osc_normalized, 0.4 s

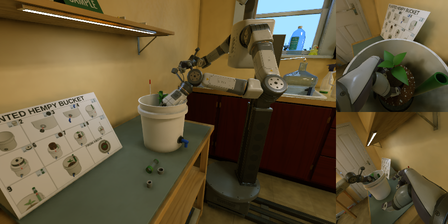R 426 53 342, -18 87 -46, 94 30 18, 55, tips 15 -1 125, 15 94 125, 6 44 74, -10 40 66, -21 39 59. L 525 460 180, 38 -34 -86, -56 -83 8, 35, tips 15 -11 124, 15 -79 125, 7 -45 65, -10 -42 57, -22 -41 52. Base. Camera 419 1206 456, 11 -93 -34, -99 -11 1

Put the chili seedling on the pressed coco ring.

[0.000, 0.000, 0.000, 0.000, 0.000, 0.000, -0.15, 0.000, 0.000, 0.000, 0.000, 0.000, 0.000, 0.000, 0.000, 0.000, 0.000, 0.000, 0.000, 0.000, 0.000, 0.000, 0.001, 0.000, -0.043, 0.000, 0.000, 0.000, 0.58, 0.010, 0.005, 0.004, 0.000, 0.000, 0.000, 0.000, 0.000, 0.000, 0.000, 0.000, 0.000, 0.000, 0.000, 0.000, 0.000, 0.000, 0.000]
